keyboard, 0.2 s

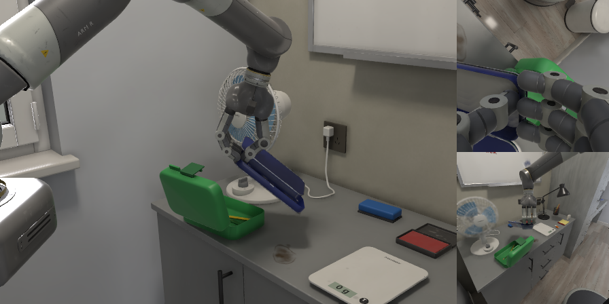R -2 388 1171, -31 95 -2, -95 -31 8, 0, tips 0 -27 175, 30 -7 165, 0 -7 165, -30 -7 164. Camera 634, -1 31 95, 100 4 0

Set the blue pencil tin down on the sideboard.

> d18 f22 s25 q4 l7
